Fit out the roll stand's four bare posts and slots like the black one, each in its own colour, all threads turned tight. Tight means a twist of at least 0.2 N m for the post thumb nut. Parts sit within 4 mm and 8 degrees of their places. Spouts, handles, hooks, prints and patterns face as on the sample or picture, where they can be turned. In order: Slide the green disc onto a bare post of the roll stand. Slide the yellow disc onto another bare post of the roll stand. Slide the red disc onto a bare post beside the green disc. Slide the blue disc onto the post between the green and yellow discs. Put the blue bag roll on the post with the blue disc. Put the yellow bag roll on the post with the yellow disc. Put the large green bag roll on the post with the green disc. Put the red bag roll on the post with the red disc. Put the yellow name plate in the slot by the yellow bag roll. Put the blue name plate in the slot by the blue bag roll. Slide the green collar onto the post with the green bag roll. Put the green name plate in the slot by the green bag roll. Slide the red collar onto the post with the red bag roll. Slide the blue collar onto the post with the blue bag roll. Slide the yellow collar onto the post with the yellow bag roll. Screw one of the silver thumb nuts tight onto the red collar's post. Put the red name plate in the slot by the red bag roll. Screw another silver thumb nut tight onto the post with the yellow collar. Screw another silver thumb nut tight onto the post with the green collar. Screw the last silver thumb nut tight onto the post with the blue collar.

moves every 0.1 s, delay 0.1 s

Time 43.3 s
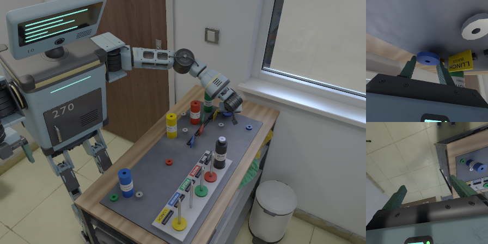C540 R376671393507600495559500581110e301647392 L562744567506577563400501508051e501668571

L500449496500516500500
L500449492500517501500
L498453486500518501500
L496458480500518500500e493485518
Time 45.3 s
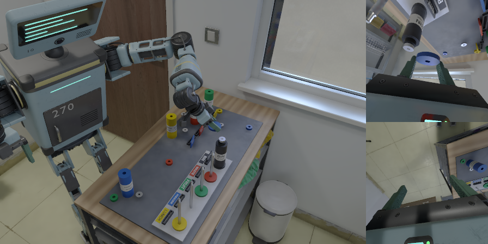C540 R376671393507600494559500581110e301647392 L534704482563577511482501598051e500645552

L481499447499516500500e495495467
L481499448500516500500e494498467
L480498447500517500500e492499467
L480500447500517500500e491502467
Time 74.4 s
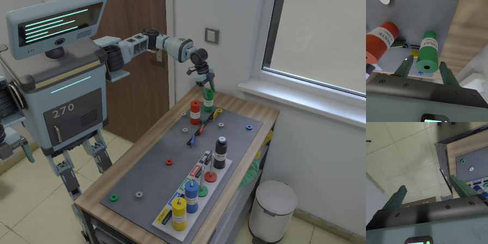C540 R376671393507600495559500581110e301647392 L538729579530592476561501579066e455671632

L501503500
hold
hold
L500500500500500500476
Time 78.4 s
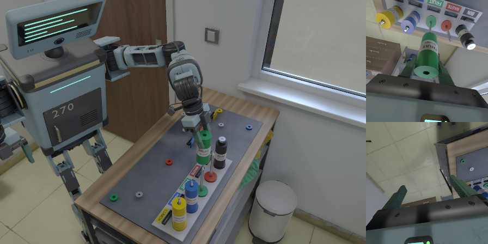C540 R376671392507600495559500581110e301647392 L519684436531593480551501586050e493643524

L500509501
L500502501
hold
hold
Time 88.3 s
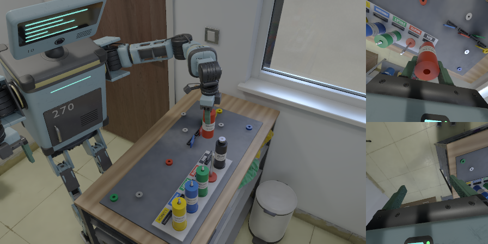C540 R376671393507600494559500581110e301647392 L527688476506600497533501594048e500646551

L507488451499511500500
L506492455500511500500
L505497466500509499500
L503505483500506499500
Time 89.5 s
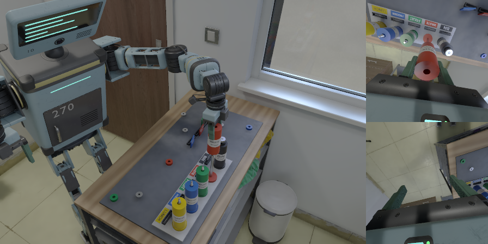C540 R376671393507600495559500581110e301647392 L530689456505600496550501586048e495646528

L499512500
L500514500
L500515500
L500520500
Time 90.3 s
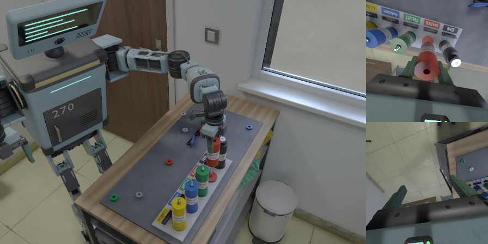C540 R376671393507600495559500581110e301647392 L530709456504600495550502586048e497656530

L499537500e501514500
L499531500
L500522500
L500515500
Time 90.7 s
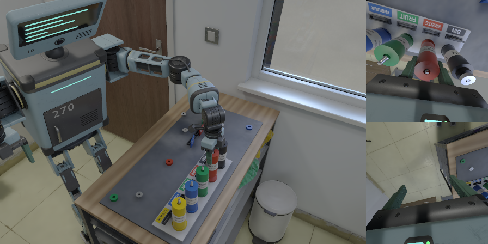C540 R376671393507600494559500581110e301647392 L530723455504600495550502587048e497662530

L500511500
L500508500
hold
hold
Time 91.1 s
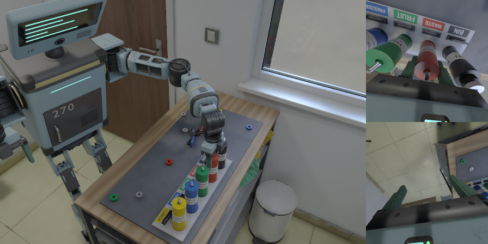C540 R376671393507600494559500581110e301647392 L530727455505600495550502587048e497664529

L499501500500500500513
hold
hold
hold
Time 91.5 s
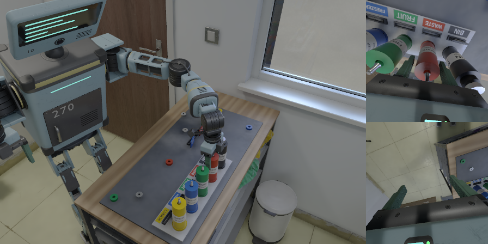C540 R376671393507600495559500581110e301647392 L530727455505600495550502587061e497664529

L500498500
L501490500
L501481500
L500475500
L500472500500500500504
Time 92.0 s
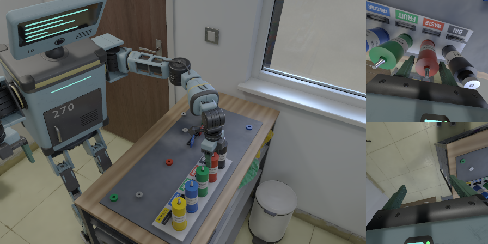C540 R376671393507600495559500581110e301647392 L530721455505600495550502587061e498661530

L500465501500499499500e500480503
L501459504499499498500
L503464518498499497500
L505476533498498496500
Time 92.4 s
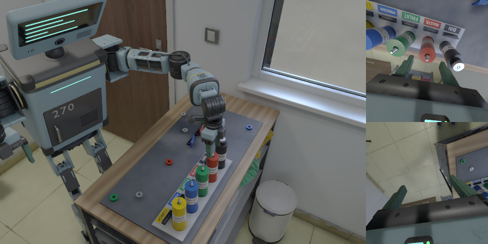C540 R376671393507600495559500581110e301647392 L530706457507600494549502587065e499653535

L507494544499498497500
L507509548499498498500
L506517550499498498500e504506553
L506517549499498497500e500505551
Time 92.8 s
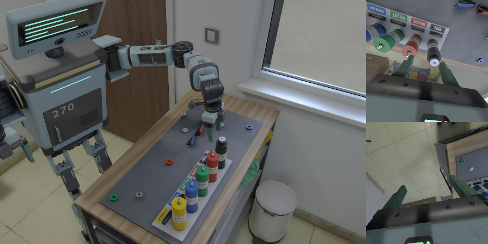C540 R376671393507600495559500581110e301647392 L533705477513599492547501588065e502654558

L506516549499498497500
L506518550499499498500
L507518549499499498500
L507517549499498498500
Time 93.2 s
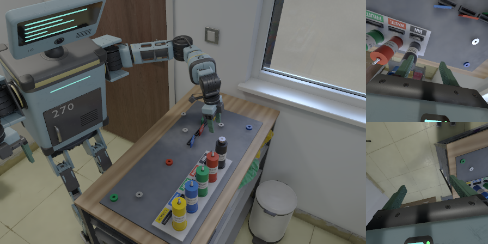C540 R376671393507600495559500581110e301647392 L537712498517598490544501590065e499658579

L506517549499498498500
L506517549499499497500
L506518549499499497500
L506518549499498498500
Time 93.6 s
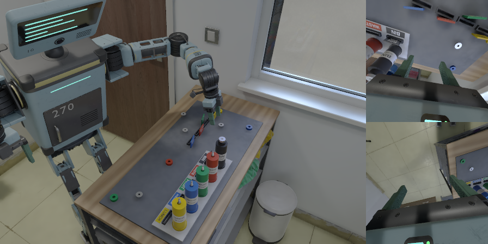C540 R376671393507600495559500581110e301647392 L540720520522597489542501591065e492661598

L507517549499498498500
L507517550499498497500
L506517550499499497500
L506517548499499498500
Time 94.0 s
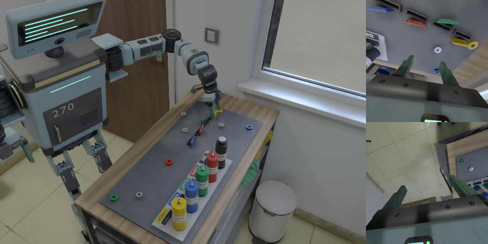C540 R376671393507600495559500581110e301647392 L543728542526596488540501592065e482663612

L506518545499498498500e480503522
L505519539499498498500e483504518
L503518525499499498500e491503510
L503514511e497501503
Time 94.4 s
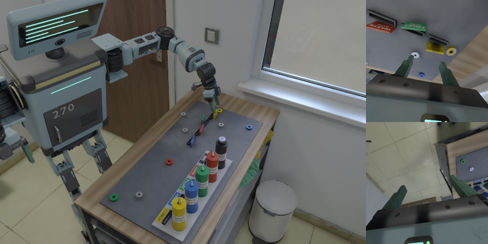C540 R376671393507600495559500581110e301647392 L546736560529595487538501593065e475664620

L501510504
hold
L500499499
hold
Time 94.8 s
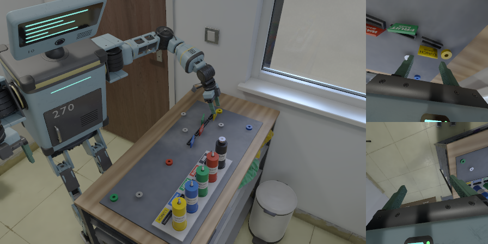C540 R376671393507600495559500581110e301647392 L546739562530594486538501593065e475664620

L500502500
L500510500
L500517500
L500520500
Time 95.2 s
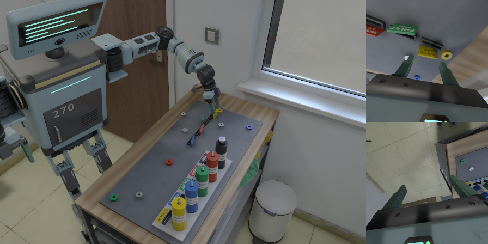C540 R376671393507600494559500581110e301647392 L546742562530595487538501593065e476665619

L500518500
L500511500
hold
hold
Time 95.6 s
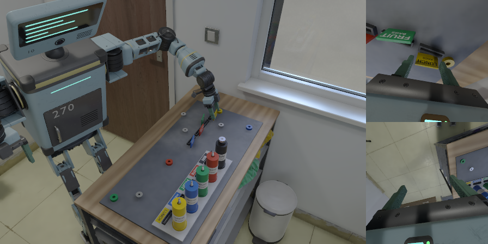C540 R376671393507600495559500581110e301647392 L546748562530595487538501593065e477665617

L500500500500500500485
hold
hold
hold
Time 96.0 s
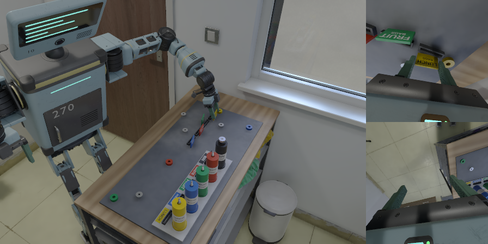C540 R376671393507600494559500581110e301647392 L546748562530595487538501593054e477665617

L500499499
L500491499500500500496
L499483497
L494482486
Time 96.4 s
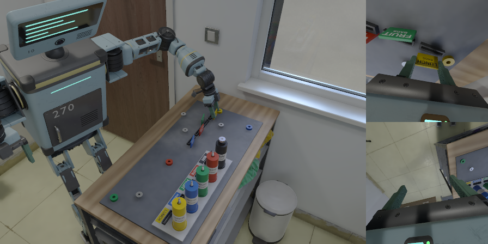C540 R376671393507600495559500581110e301647392 L546745561530594486538501593053e476664618

L489486472500501500500
L486492460
L483497454500501500500
L482499452500502500500
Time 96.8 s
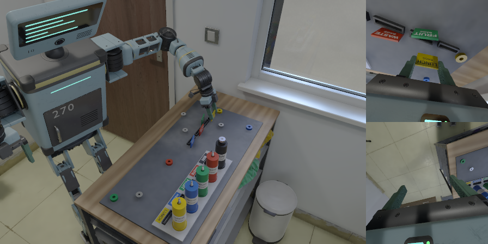C540 R376671393507600494559500581110e301647392 L540741545530594486539501592053e481664614

L482499452
L482498452
L481499452500501500500e521498469
L482499452500502500500
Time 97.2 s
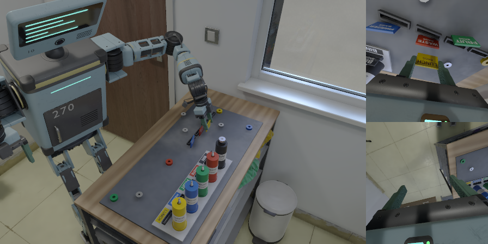C540 R376671393507600494559500581110e301647392 L531740524529595486540501591053e490665602

L483498452
L481500453500501501500
L482498452499502500500
L482499452e514499457
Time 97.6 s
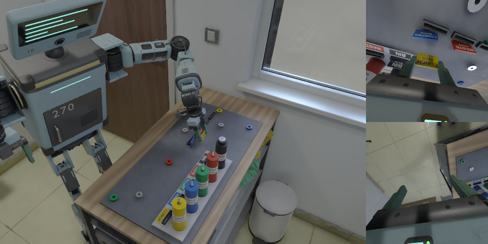C540 R376671393507600494559500581110e301647392 L523739503529594485542501591053e497665585

L482499451500501500500
L482498452500501500500
L482499453500501500500
L482499452500502500500e504500453
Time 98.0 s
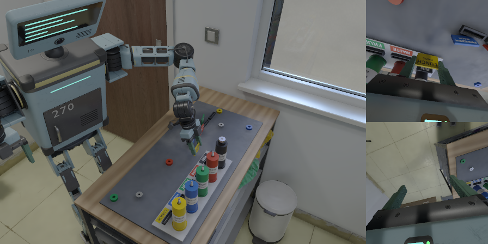C540 R376671393507600494559500581110e301647392 L515739482529595485544501590053e502666565

L482499452e501499452
L482498452499501500500e498501453
L482498452499501500500e494502454
L482499453500501500500
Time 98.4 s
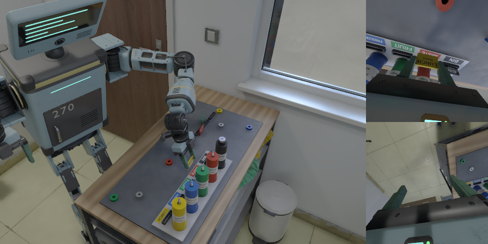C540 R376671393507600494559500581110e301647392 L507738463528595484545502589053e502665549

L482498452500502500500
L481500452
L481499452
L482498452499501500500e479502455
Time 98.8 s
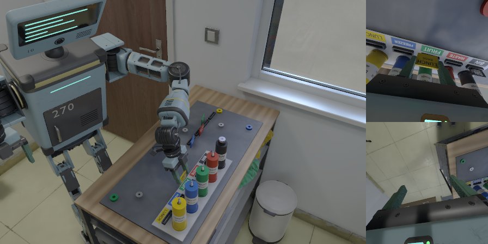C540 R376671393507600494559500581110e301647392 L499738442527595484547501588053e497668528

L482498452499502500500e475501455
L482498452e471503456
L482499453500501499500
L483501456500501499500
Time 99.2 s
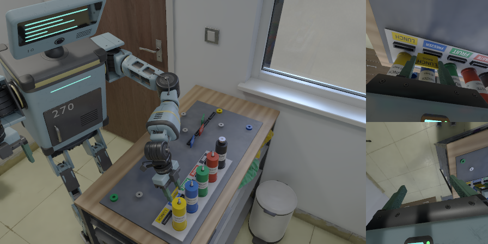C540 R376671393507600494559500581110e301647392 L489738418527595484549501587053e481670503

L485504461
L491509475499501500500
L496511488
L500508497
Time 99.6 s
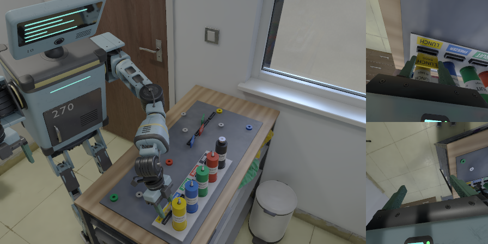C540 R376671393507600494559500581110e301647392 L485741406526595483549502587053e469674492

hold
hold
L500501500
hold
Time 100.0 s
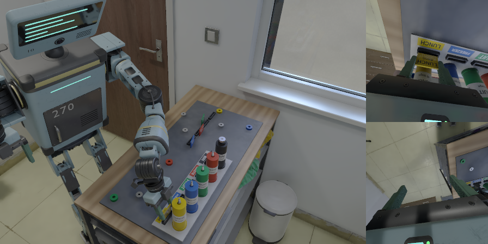C540 R376671393507600494559500581110e301647392 L485742406526595483550502587053e469675492

hold
L501502500
L502504500501500499500
L501505500
